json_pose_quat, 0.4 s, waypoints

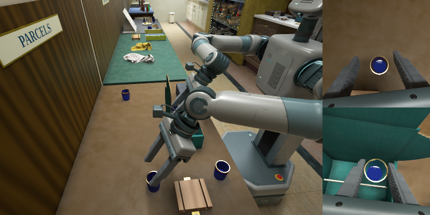R 669 198 889, 57 -1 -82, 0 -100 1, 47. L 777 488 887, 49 10 -86, 20 -98 0, 72. Base. Camera 765 779 1338, -5 -80 -60, -100 6 0
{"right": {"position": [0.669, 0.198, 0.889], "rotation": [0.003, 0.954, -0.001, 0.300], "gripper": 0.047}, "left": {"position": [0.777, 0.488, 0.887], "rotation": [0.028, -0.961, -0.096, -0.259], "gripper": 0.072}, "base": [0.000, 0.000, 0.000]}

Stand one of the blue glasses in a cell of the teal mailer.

{"right": {"position": [0.670, 0.197, 0.838], "rotation": [-0.001, 0.953, 0.002, 0.301], "gripper": 0.041}, "left": {"position": [0.777, 0.487, 0.888]}}
